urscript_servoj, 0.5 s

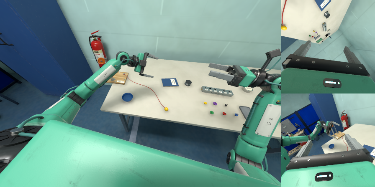R joints 27 26 7 117 -79 79 -17, 540 -202 400, 27 96 -7, 92 -28 -26, 110. L joints 46 34 -38 104 -98 55 102, 650 66 281, 35 -84 -41, 68 -7 73, 110. Torso joints 675. Camera 128 19 659, 60 16 -78, 25 -97 0
servoj([0.4743, 0.4568, 0.1307, 2.0470, -1.3799, 1.3755, -0.3035]) # right
rq_move(0) # right
servoj([0.8002, 0.6020, -0.6666, 1.8141, -1.7037, 0.9593, 1.7825]) # left
rq_move(0) # left
set_torso([0.675])

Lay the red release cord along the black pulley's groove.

servoj([0.4768, 0.4574, 0.1305, 2.0472, -1.3793, 1.3757, -0.3011]) # right
servoj([0.9242, 0.5764, -0.8317, 1.7669, -2.0802, 1.1842, 1.7529]) # left
set_torso([0.673])
